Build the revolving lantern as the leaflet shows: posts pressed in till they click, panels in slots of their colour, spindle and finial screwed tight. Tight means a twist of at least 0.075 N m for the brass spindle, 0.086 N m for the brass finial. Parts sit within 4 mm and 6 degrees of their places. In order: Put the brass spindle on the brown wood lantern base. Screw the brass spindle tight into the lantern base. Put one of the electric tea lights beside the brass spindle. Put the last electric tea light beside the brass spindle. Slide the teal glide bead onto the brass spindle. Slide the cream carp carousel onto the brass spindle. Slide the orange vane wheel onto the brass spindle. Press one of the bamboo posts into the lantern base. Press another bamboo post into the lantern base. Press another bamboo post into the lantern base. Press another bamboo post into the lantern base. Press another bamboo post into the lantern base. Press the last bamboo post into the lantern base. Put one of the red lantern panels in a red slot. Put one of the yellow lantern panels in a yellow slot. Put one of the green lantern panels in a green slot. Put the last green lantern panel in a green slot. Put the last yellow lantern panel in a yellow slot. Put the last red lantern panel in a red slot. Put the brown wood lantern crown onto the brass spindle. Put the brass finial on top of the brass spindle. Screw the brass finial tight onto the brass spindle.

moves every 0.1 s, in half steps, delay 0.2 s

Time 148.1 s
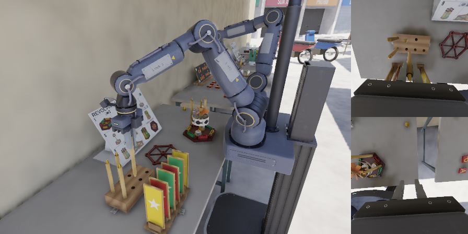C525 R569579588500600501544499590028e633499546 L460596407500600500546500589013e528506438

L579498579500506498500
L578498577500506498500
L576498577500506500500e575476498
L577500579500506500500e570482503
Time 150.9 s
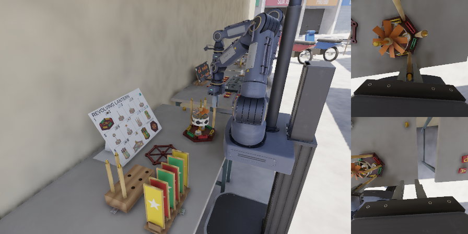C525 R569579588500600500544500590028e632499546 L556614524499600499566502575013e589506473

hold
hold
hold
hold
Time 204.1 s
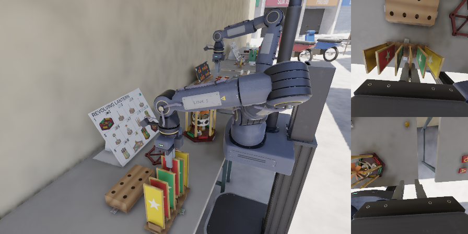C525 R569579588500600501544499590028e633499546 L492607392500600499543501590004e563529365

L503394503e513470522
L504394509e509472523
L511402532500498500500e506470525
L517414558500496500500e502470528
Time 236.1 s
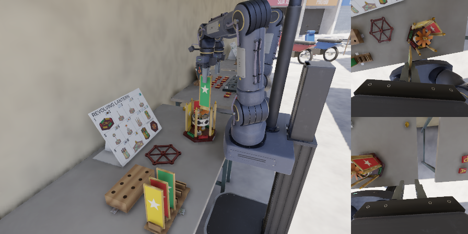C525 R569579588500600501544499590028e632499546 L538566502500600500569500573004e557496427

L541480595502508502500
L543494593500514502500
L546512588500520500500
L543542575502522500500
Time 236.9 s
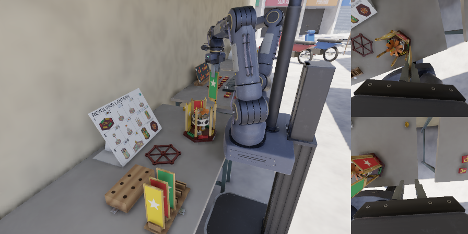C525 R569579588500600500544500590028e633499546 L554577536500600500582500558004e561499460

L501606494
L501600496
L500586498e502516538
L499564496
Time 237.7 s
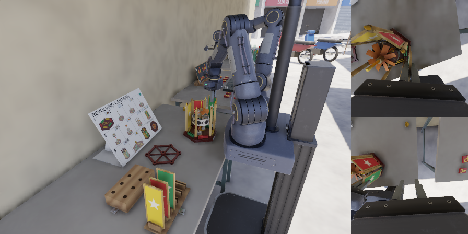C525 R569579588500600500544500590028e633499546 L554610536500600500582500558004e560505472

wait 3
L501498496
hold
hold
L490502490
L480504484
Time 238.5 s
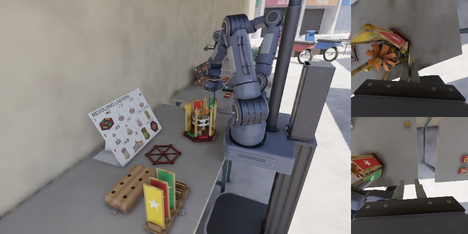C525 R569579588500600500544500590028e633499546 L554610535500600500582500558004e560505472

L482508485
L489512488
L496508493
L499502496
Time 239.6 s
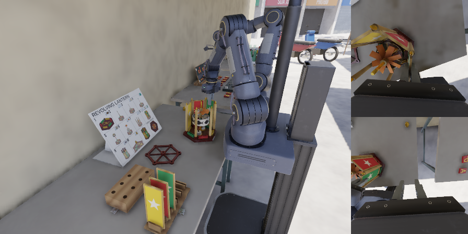C525 R569579588500600500544500590028e632499546 L550613533500600500582500558004e558505472

L501510496
L499510496
L499510496
L502510498
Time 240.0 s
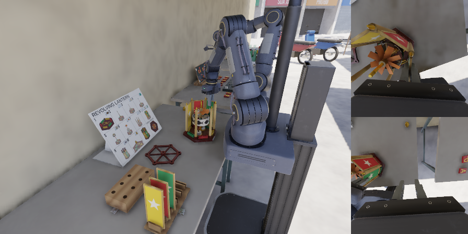C525 R569579588500600500544500590028e632499546 L550615533500600500582500558004e557506473

L502510498
L502506498500498500500
L502498498500500500500
hold
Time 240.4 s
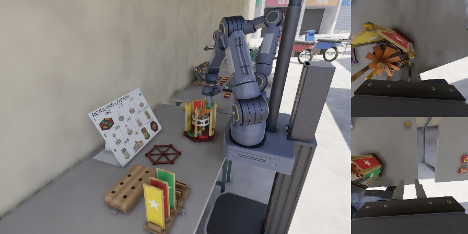C525 R569579588500600500544500590028e632499546 L550617533500600500582500558004e557506474

hold
hold
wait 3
L501500496500496500500
L501500496500492500500
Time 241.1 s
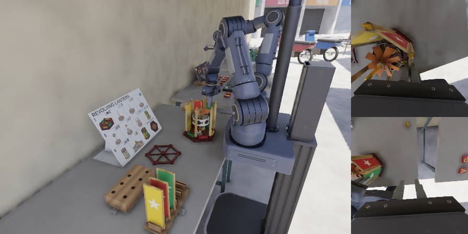C525 R569579588500600500544500590028e632499546 L550617533500600500582500558004e557506474

hold
hold
L501500496500498500515
hold
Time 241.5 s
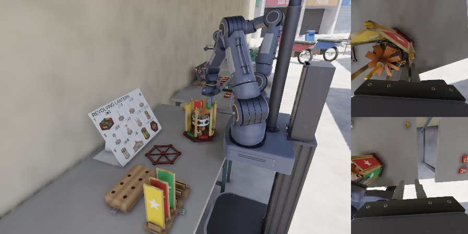C525 R569579588500600500544500590028e632499546 L550617533500600500580500560004e558506474

hold
hold
hold
hold
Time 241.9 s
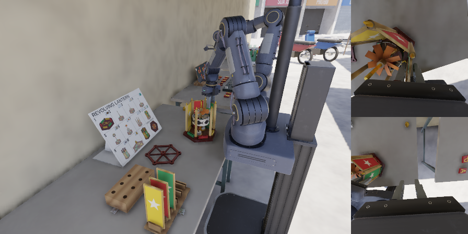C525 R569579588500600500544500590028e632499546 L550617533500600500580500561019e558506474

L502476498
L502450498
L501424496
L497412488
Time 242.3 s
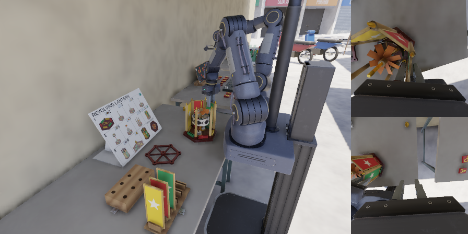C525 R569579588500600500544500590028e633499546 L550612533500600500579500561019e558505471

L488416466500496500500
L477432442500494500500
L468458419500492500500
L462482404500490500500
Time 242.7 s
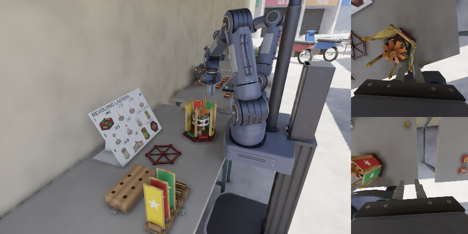C525 R569579588500600500544500590028e633499546 L548595526500600500578500562019e558499458

L462496400500490500500
L462500400500492500500
L461502398498492500500
L461502398498490500500
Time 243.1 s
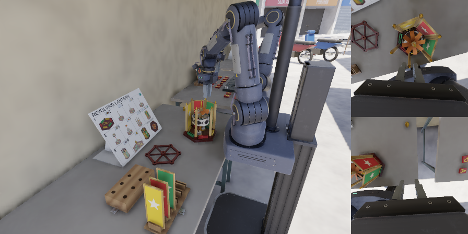C525 R569579588500600500544500590028e632499546 L539593505500600501574499568019e556496438

L464504399500490500500
L464506399500490500500
L461510398498490500500
L461512398498490500500
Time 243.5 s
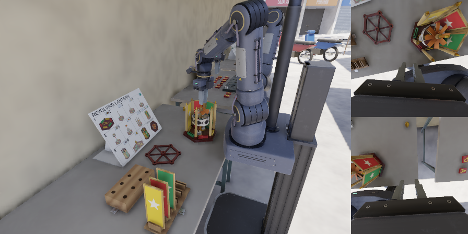C525 R569579588500600500544500590028e632499546 L531594486500600501569499572019e556496424

L464512401498492500500
L463514398498490500500
L461516398498490500500
L462516400498490502500
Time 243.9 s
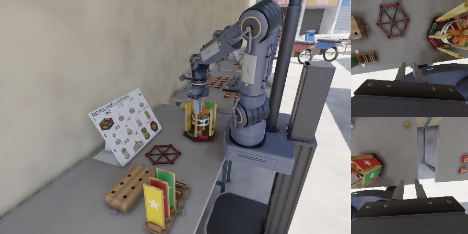C525 R569579588500600500544500590028e632499546 L522597462501600501563499578019e560500405

L462516402498492502500
L462514402498492500500e520512471
L460514402498490500500
L458514401498492500500
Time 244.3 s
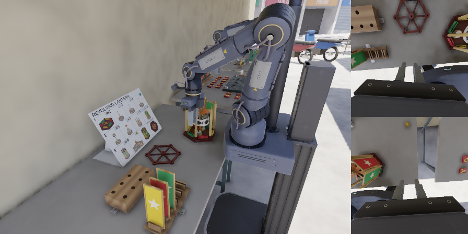C525 R569579588500600500544500590028e632499546 L513600440500600501557499582019e565503396

L457512399498492502500
L457510399498492502500
L456510403498492500500
L456510403498492500500
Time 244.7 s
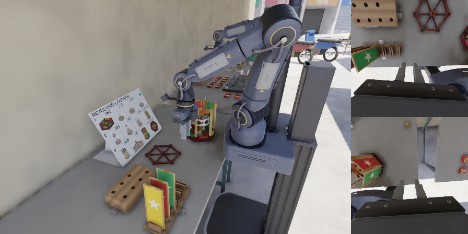C525 R569579588500600500544500590028e632499546 L504604419500600501552499585019e567503397

L456510403498492500500
L458510403498492500500
L458510403498494502500
L463508414498494502500
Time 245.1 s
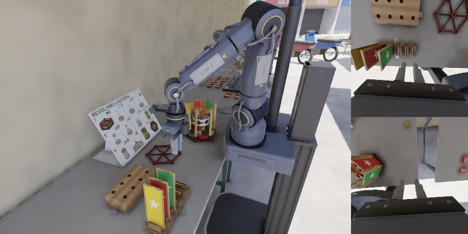C525 R569579588500600501544499590028e633499546 L495606398501600501547499588019e554499412

L472508430e428518528
L481506453500498500500
L491502475
hold
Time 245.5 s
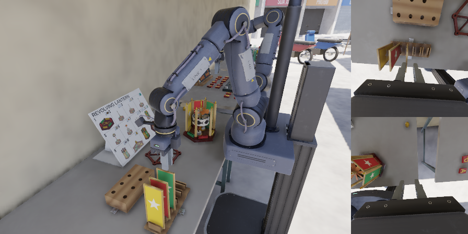C525 R569579588500600501544499590028e633499546 L488608383501600501544499590019e539502420

hold
hold
L502498500
hold
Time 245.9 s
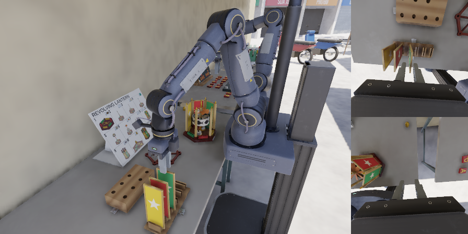C525 R569579588500600501544499590028e632499546 L488608382500600501544499590019e538503420

hold
L502498502
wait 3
L502512500
L502526500
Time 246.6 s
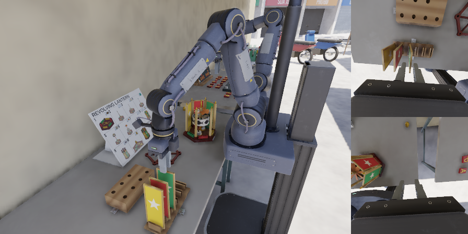C525 R569579588500600501544499590028e632499546 L488608382500600501544499590019e538502420

L500536500498500502500
L500540500
L502536500
L502526500
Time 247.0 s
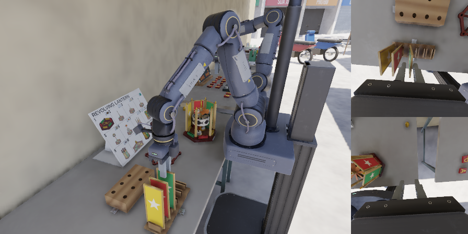C525 R569579588500600501544500590028e632499546 L488615382500600500544500590019e533505420

L502514500
hold
hold
L502498502500500500481
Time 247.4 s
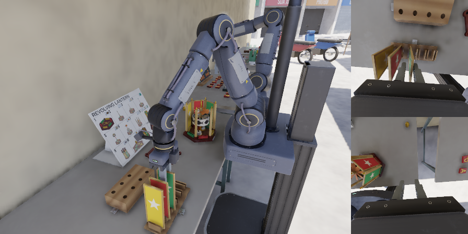C525 R569579588500600501544499590028e632499546 L488619382500600500544500590019e530506420

hold
hold
hold
hold
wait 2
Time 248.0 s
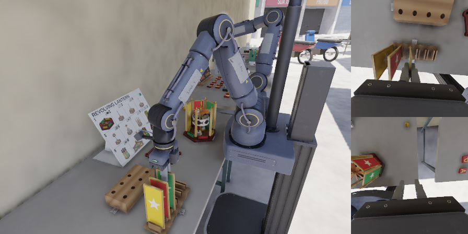C525 R569579588500600501544499590028e632499546 L488619383500600500544500590004e530506420

hold
L502476500
L503454503
L505442521500504500500
L509442543500510500500e564472500
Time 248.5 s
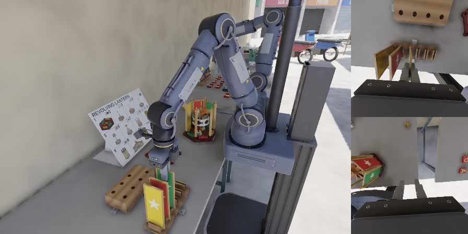C525 R569579588500600501544499590028e632499546 L487616383500600500544500590004e531506420

L515452568500516500500
L520466590500520500500
L523478597500516498500
L524488601502510498500
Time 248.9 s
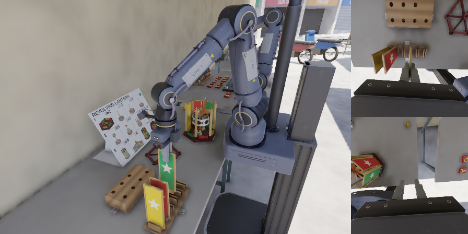C525 R569579588500600501544499590028e632499547 L490604397499600500553501585004e550499417

L522494602502508500500
L525494603502506500500
L524494601500506500500
L522496602500506500500
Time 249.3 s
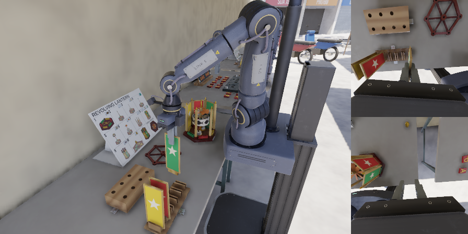C525 R569579588500600501544499590028e632499546 L495603419500600500559500581004e559499407

L523496604502504500500
L525496603502504500500
L524496601502506500500
L524496601502506500500
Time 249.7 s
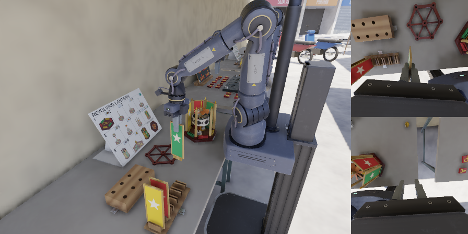C525 R569579588500600501544499590028e632499546 L500602441500600499562501579004e557498412

L524496601502506500500
L524498599502506500500e497492570
L524502601502508500500
L522504602502510500500
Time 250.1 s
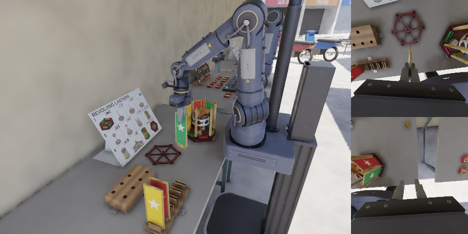C525 R569579588500600501544499590028e632499546 L505601463500600499565500576004e555496425

L524510599502512500500
L524514599502514502500
L525518597500516502500
L525520597500518500500
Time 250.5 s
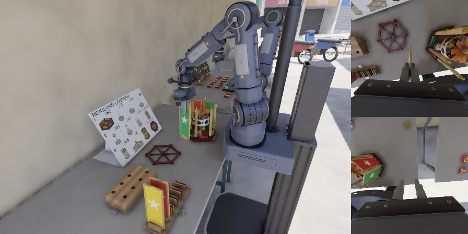C525 R569579588500600501544499590028e633499546 L510604485500600500572501570004e555497442

L524520591502518500500
L522518581502516500500
L515520558502510500500
L509520531502506500500
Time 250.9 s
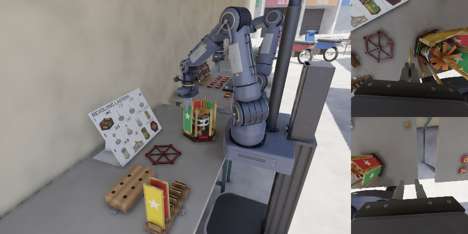C525 R569579588500600501544499590028e633499546 L515608503500600499579501561004e554499455

L502512510
L500502500
hold
hold
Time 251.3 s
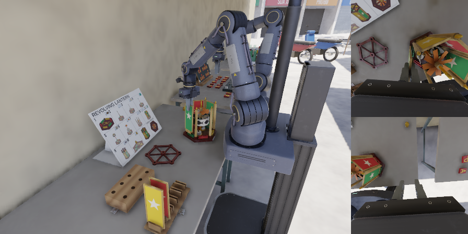C525 R569579588500600500544500590028e633499546 L517611509500600500582500558004e553502462

hold
hold
L499500494
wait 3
L503490497
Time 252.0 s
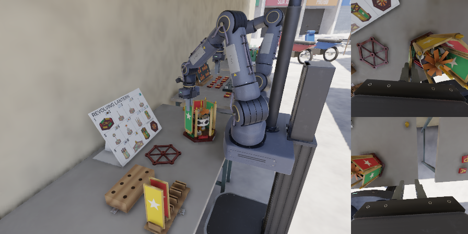C525 R569579588500600500544500590028e633499546 L516611509500600500582500558004e553502462

L506484499e513494493
L506494499e508498500
L504506499e501502506
L502508500e499502506
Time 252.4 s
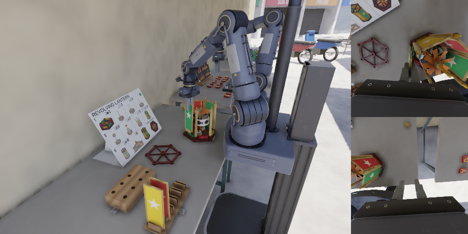C525 R569579588500600500544500590028e633499546 L517609509500600500581500558004e554501461

Le500500502
L502500498
hold
L502500498
